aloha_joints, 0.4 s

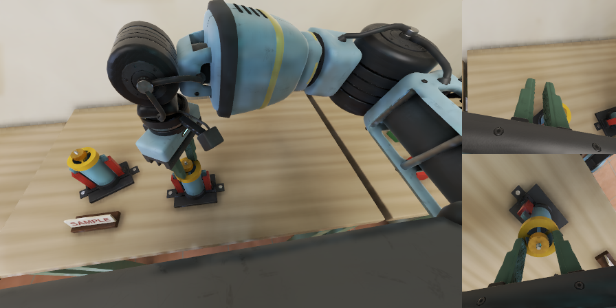R joints 121 5 -84 100 -84 96 -146, 397 54 137, 0 -1 -100, -87 49 0, 37. L joints 114 95 -70 128 -88 48 11, 477 369 257, 75 -36 -55, -43 -90 0, 13. Torso joints 410. Base. Head -8 54. Camera 184 -11 447, 58 -9 -81, -15 -99 0
[1.992, 1.666, -1.219, 2.238, -1.540, 0.844, 0.200, 0.12, 2.112, 0.087, -1.469, 1.739, -1.466, 1.672, -2.541, 0.34, 0.410, 0.000, 0.000, 0.000, -0.147, 0.939]

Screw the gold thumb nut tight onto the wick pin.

[1.992, 1.666, -1.220, 2.238, -1.539, 0.844, 0.199, 0.12, 2.116, 0.085, -1.475, 1.735, -1.462, 1.664, -2.298, 0.15, 0.410, 0.000, 0.000, 0.000, -0.145, 0.938]
